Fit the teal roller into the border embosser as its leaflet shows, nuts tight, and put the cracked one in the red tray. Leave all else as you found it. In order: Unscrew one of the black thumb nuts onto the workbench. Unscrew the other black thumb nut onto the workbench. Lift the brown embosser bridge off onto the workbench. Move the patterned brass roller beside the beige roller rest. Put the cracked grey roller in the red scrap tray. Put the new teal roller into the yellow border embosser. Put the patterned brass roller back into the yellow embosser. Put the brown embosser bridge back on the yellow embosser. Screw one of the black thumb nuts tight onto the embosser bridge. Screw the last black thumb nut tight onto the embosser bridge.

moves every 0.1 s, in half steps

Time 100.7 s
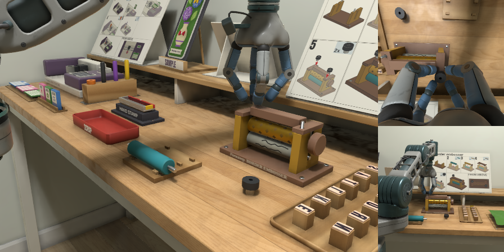C519 R534544423499600500516500599035t500473658i527500657m500527657r473500657e477487382

R500498500499612499500t500499500m500501500r499500500e482500502
R500498500499612499500
R499498501499604499500
R501498501500594500500
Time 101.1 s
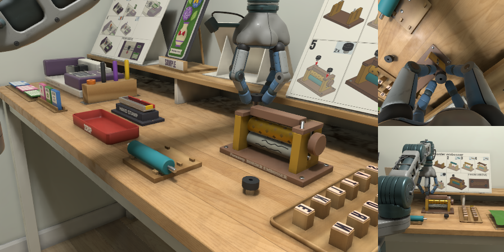C519 R534544422500600500583500556037t500472658i528500658m500528657r472500657e474486383

R501500501501594499500e492518517
R500502500501602499500
R499502501500608500500
R500500500497610500500
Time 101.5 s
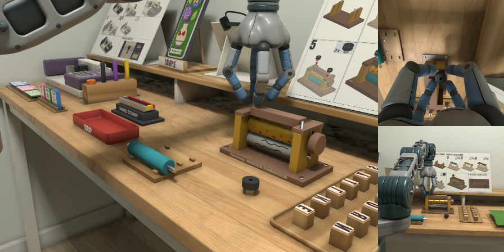C519 R534543423500600501599500484037t500472658i528500658m500528657r472500657e473489387

R500500500497612500500
R499502499499612499500
R500502500499612499500e500500524
R500500500500612500500
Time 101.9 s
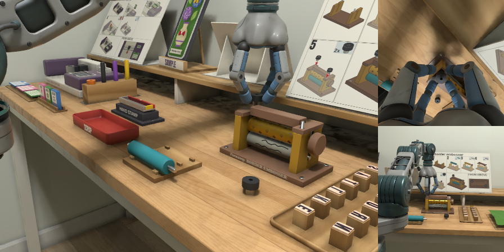C519 R534544423500600501554500416037t500472658i528500658m500528657r472500657e473488393

R500500500499612501500
R499500501497610500500
R499500501497610500500
R500500500499612499500
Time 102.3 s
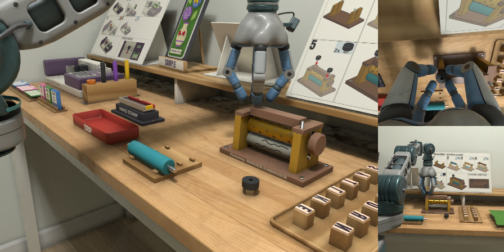C519 R534543423500600500474500403037t500472658i528500658m500528657r472500657e474488400

R500502500500602500500t500505500i495500500m500496500r505500500
R499502501499578501500
R499500499497550500500t500505500i494500500m500496500r505500500
R500500500499522499500t500505500i495500500m500496500r505500500
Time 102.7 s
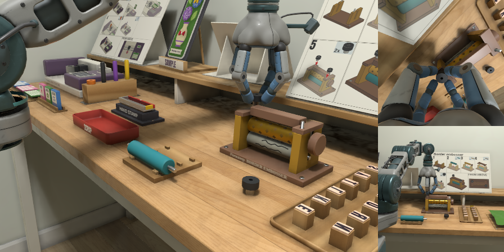C519 R534544423500600500424500435029t500477658i523500658m500524657r476500657e474487405

R500500500i499500500m500496500r504500500
Rt500501499i497500498m500499499r502500499
Rt500504497i490500495m500493496r508500496
Rt500508496i485500493m500487494r512500494
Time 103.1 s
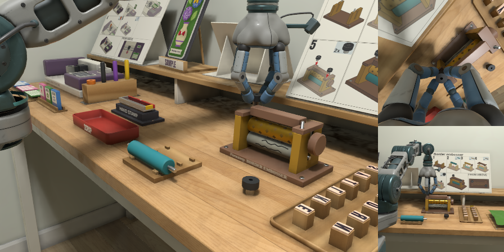C519 R534544423500600500423500437023t500480657i522500657m500522656r480500657e475488405

R499500501500496500500t500509496i483500492m500485493r514500493
R499498501500458500500
R500498500500414500500m500487494e498496473
R500498500500392500500t500509495i482500491m500484492r515500492
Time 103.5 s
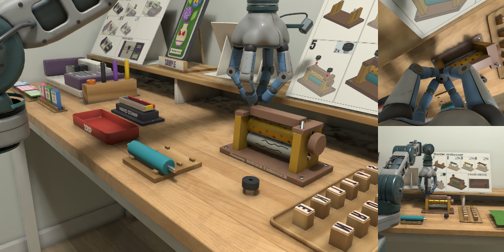C519 R534544423500600499455500411022t500481656i521500657m500521656r480500657e474488402

R500498500500388500500t500511495i480500490m500482491r518500491
R500498500501388501500t500512494i478500488m500480490r520500489
R500498500501388501500
R500498500501388501500
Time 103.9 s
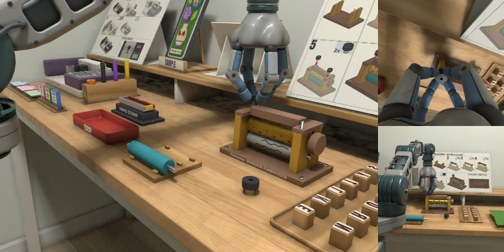C519 R534544423500600499536499407021t500481656i520500657m500521656r481500656e473487396

R500498500501388499500
R501498501503388500500
R501498501501388501500
R501498501501388501500
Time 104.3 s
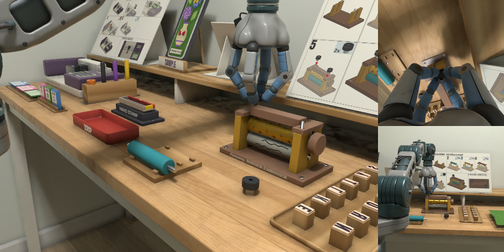C519 R534544422500600500593500464021t500481656i520500657m500521656r480500656e473487390

R500498503500388500500
R500498503500388500500
R500498503501390501500
R501496501501400501500
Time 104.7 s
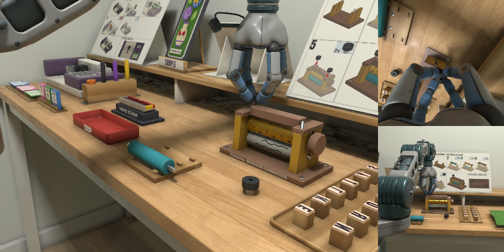C519 R534544422500600500590500544021t500481656i520500657m500521656r480500656e473486385

R500496503501412501500
R500496503500416500500e512500490
R500496503500406500500
R499496504503394500500
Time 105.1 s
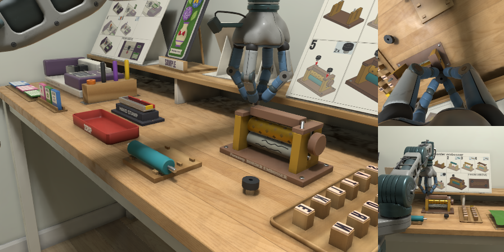C519 R534543422500600500542500591021t500481656i520500657m500521656r481500656e476489382

R499496501501390501500
R499498501500388500500
R499498501500388500500
R499498501501392501500
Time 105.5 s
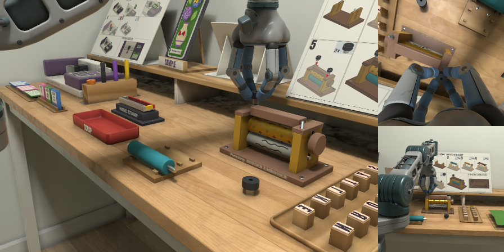C519 R534543423500600500461500592021t500481656i520500657m500521656r481500656e478487382

R499500501501402501500
R499500501500420500500
R499500501500456500500
hold
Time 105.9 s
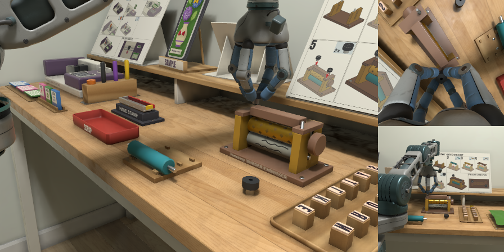C519 R534543423500600500423500564021t500481656i520500657m500521656r481500656e480487383

hold
R499498501
R499486501
R497474503500500500500
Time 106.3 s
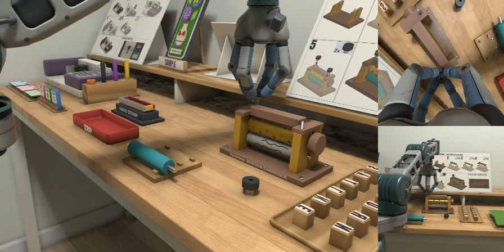C519 R534541423500600500423500564021t500481656i520500657m500521656r481500656e479486383

R483464512
R468466522t500507497i485500493m500487493r513500493
R446484538
R430510550
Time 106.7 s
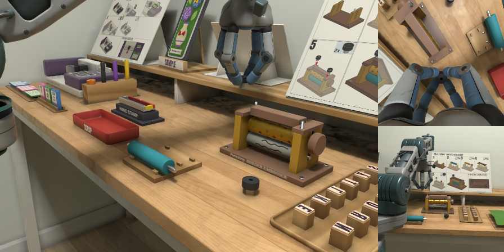C519 R525536429501600500423501564021t500481656i521500657m500521656r480500656e475480385

R428538551i484500492m500485493r515500493
R435560546t500509496i481500491m500483492r517500492
R450580536t500511495i479500489m500481490r519500490
R466590525i478500488m500480489r520500489
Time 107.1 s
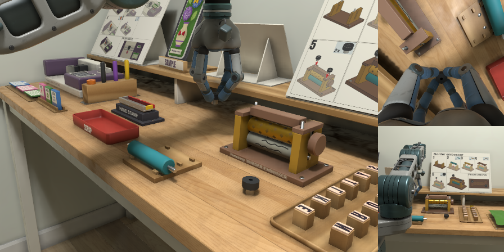C519 R513549438501600499423501564021t500481656i520500657m500521656r481500656e472491387

R482590513t500509495i481500490m500483491r517500491
R493582505t500507497i485500492m500487493r513500493
R499562499
R499542499
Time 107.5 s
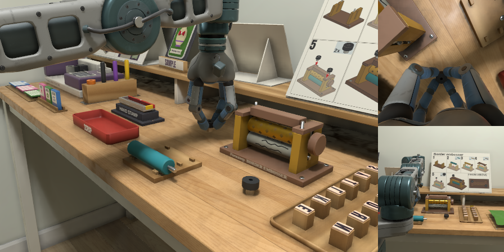C519 R512564439500600500423500564021t500481656i521500657m500521656r480500656e473508387

R500526500
R501518499t500505498i488500495m500490496r510500495
R501510499t500502500i496500499m500497499r503500499
Rt500499500i501500500m500501500r499500500
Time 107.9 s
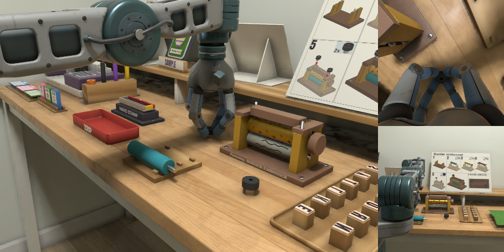C519 R512568439500600500423500564023t500480657i521500657m500522656r480500657e473512387

Rt500497500i503500500m500503500r497500500
Rt500495500i505500500m500505500r495500500
R500500500t500489500i510500499m500510500r490500500
Rt500491501i508500500m500507501
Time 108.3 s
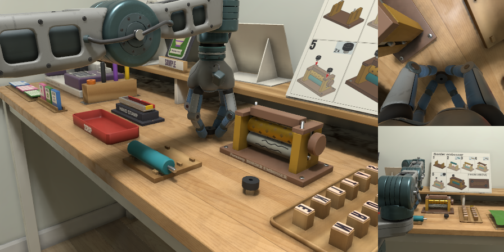C519 R512568439500600500423500564034t500474657i526500657m500527656r475500657e473512387

Rr494500501
hold
hold
R500480500
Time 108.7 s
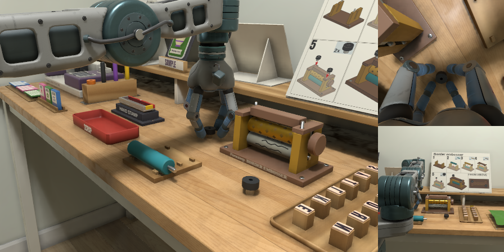C519 R512568439500600500423500564044t500468658i531500657m500531657r468500658e473512387

R500456500500502500500t500494500i506500500m500506500r494500500
R500430500500512500500t500492500i508500500m500509500r492500500
R503414497499524501500
R514410485500534500500i504500500m500504500
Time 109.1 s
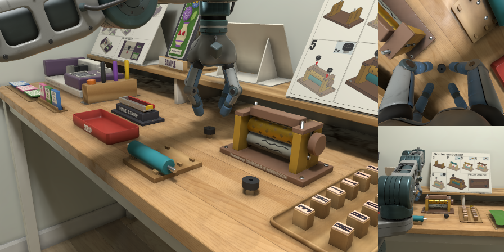C519 R512552439500600500432500573059t500461658i538500657m500539657r461500658e472498387

R527416468500542500500
R546428447500548500500
R558442434500552500500
R565458427500554500500
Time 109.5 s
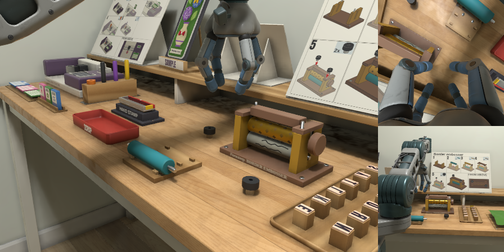C519 R522538427500600500462500593060t500461658i539500657m500539657r461500658e472483382

R568470424500554500500
R569484422499552499500
R568500424499548499500
R557524438499538499500
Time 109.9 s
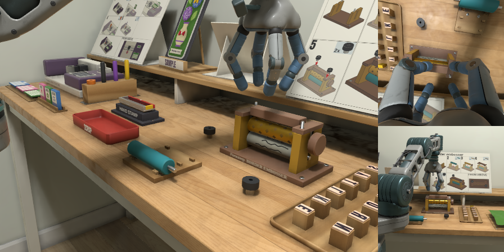C519 R536536410499600500499500600060t500461658i539500657m500539657r461500658e476479376

R542544457499528499500
R523548478500516500500
R508544491
R500536500
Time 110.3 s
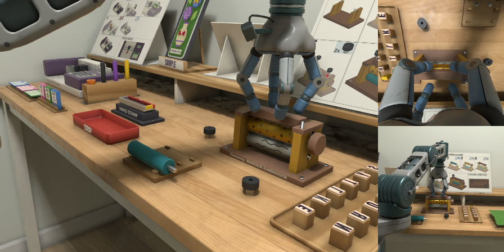C519 R541546406499600500509500600060t500461658i539500657m500539657r461500658e480487372

R499528501t500507500i494500500m500494500r506500500
R500516500t500513500i488500500m500488500r512500500
Rt500513500i488500500m500488500r512500500
Rt500513500i488500500m500488500r513500500
